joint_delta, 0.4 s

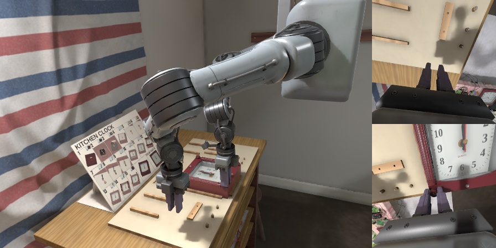R joints 71 -8 -114 92 -69 -19 11, 272 86 86, 0 0 -100, -2 -100 0, 19. L joints 81 59 -117 112 -59 -16 -132, 367 320 115, 0 0 -100, -100 1 0, 18. Torso joints 729. Base. Camera -9 960 697, 41 -83 -37, -90 -42 -6

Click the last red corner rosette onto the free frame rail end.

R496499497494505499495481 L500500500500501500500500
